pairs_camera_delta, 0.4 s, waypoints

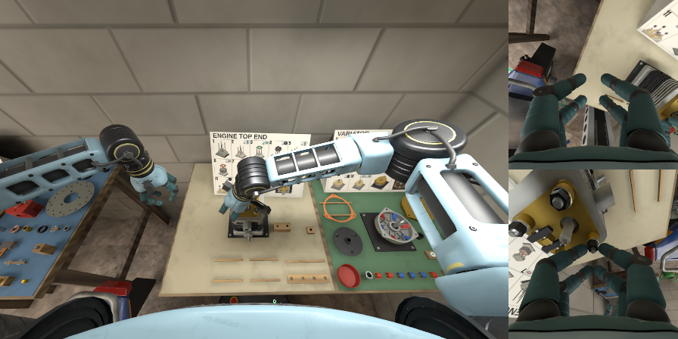R -70 119 548, -31 47 83, -44 70 -56, 14, tips 18 -15 130, 19 15 130, -19 8 129, -19 -8 129. L -285 83 540, 0 62 78, 90 -34 27, 19, tips 19 18 131, 19 -17 131, -19 -17 131, -19 17 131. Base. Head 0 52. Camera 1527, 0 -62 -79

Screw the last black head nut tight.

R: position x=+0 y=+2 z=-1 rotation rx=+0.0 ry=-3.2 rz=-4.1 grip=-2 thumb thumb_x=+0 thumb_y=+1 thumb_z=+0 index index_x=+0 index_y=-1 index_z=+0 middle middle_x=+0 middle_y=+1 middle_z=+1 ring ring_x=+0 ring_y=-1 ring_z=+1 | L: position x=+0 y=+0 z=-1 rotation rx=+0.0 ry=+0.2 rz=-0.1 grip=+1 thumb thumb_x=+0 thumb_y=+1 thumb_z=+0 index index_x=+0 index_y=+0 index_z=+0 middle middle_x=+0 middle_y=+0 middle_z=+0 ring ring_x=+0 ring_y=+0 ring_z=+0 | base forward=+0 left=+0 turn_left=+0.0 | head pan=+0.2 tilt=-0.3
